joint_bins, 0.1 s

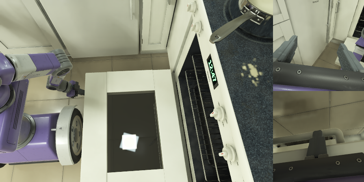R joints 50 117 12 70 37 -69 -5, 255 -309 223, 0 -61 -80, 100 0 0, 0. L joints 31 41 10 146 105 59 -31, 363 40 760, 50 -85 -17, -86 -47 -19, 94. Torso joints 22. Camera -252 -621 1363, 40 -2 -92, -6 -100 -1

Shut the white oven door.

128 123 129 137 129 121 130 0 128 128 128 128 128 128 128 255 128
